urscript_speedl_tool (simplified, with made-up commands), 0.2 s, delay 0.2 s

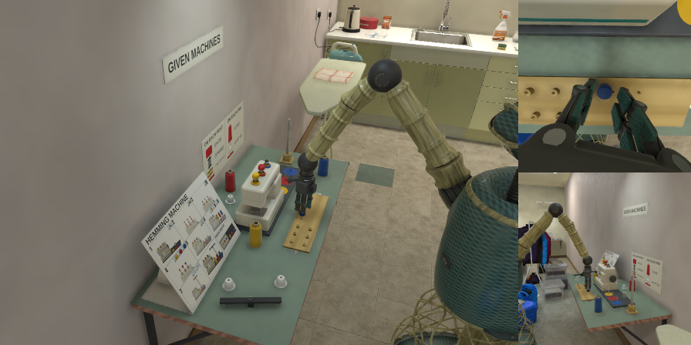R 218 1134 1512, -1 100 0, 58 1 82, 37. Base. Camera 1933, 1 54 84, 100 -2 0

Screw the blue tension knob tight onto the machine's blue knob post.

speedl(in_tool([0.001, 0.002, 0.026, 0.00, 0.00, 0.00]), a=5)
rq_move(171)
set_base([0.000, 0.000, 0.00])
